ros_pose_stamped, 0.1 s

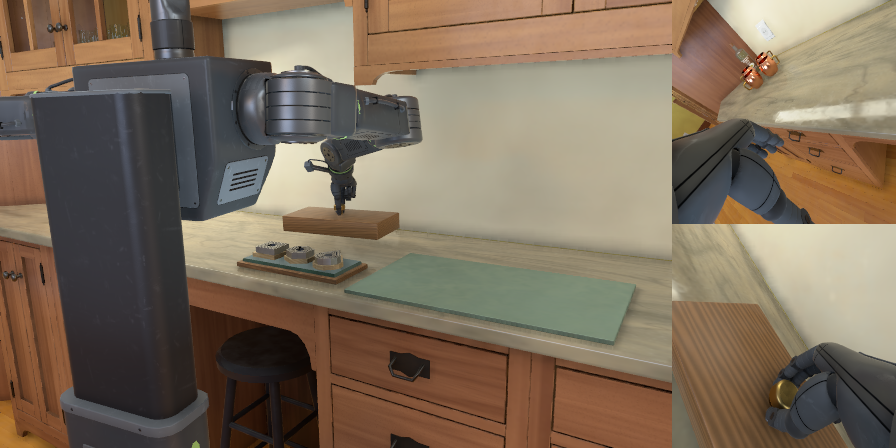R 650 5 114, 0 0 -100, 94 34 0, 17, tips 12 25 104, 20 55 105, 5 54 105, -9 35 47, -18 35 42. L 269 541 200, 0 0 -100, -71 -70 0, 81, tips 13 10 103, 18 -89 104, 3 -90 105, -11 -90 102, -24 -88 86. Base. Camera -660 -617 403, 88 42 -22, 43 -90 -3
right_pose: {position: {x: 0.6501, y: 0.0045, z: 0.1136}, orientation: {x: 0.575, y: 0.818, z: 0.000, w: 0.002}}
right_gripper: {position: 0.0170}
right_thumb: {thumb_x: 0.0125, thumb_y: 0.0250, thumb_z: 0.1038}
right_index: {index_x: 0.0199, index_y: 0.0554, index_z: 0.1049}
right_middle: {middle_x: 0.0055, middle_y: 0.0538, middle_z: 0.1046}
right_ring: {ring_x: -0.0086, ring_y: 0.0355, ring_z: 0.0469}
right_little: {little_x: -0.0182, little_y: 0.0350, little_z: 0.0424}
left_pose: {position: {x: 0.2689, y: 0.5413, z: 0.2001}, orientation: {x: 0.923, y: -0.385, z: 0.002, w: 0.001}}
left_gripper: {position: 0.0806}
left_thumb: {thumb_x: 0.0127, thumb_y: 0.0104, thumb_z: 0.1033}
left_index: {index_x: 0.0177, index_y: -0.0890, index_z: 0.1043}
left_middle: {middle_x: 0.0033, middle_y: -0.0895, middle_z: 0.1053}
left_ring: {ring_x: -0.0105, ring_y: -0.0901, ring_z: 0.1021}
left_little: {little_x: -0.0236, little_y: -0.0879, little_z: 0.0857}
base: {forward: 0.0000, left: 0.0000, turn_left: 0.000}

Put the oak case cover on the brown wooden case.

right_pose: {position: {x: 0.5914, y: 0.0118, z: 0.1239}, orientation: {x: 0.574, y: 0.819, z: -0.002, w: 0.000}}
right_gripper: {position: 0.0025}
right_thumb: {thumb_x: 0.0133, thumb_y: 0.0354, thumb_z: 0.1009}
right_index: {index_x: 0.0190, index_y: 0.0489, index_z: 0.1032}
right_middle: {middle_x: 0.0053, middle_y: 0.0514, middle_z: 0.1040}
right_ring: {ring_x: -0.0087, ring_y: 0.0358, ring_z: 0.0465}
right_little: {little_x: -0.0179, little_y: 0.0350, little_z: 0.0424}
left_pose: {position: {x: 0.2687, y: 0.5412, z: 0.2004}, orientation: {x: 0.923, y: -0.385, z: 0.002, w: 0.000}}
base: {forward: -0.0001, left: 0.0000, turn_left: 0.000}
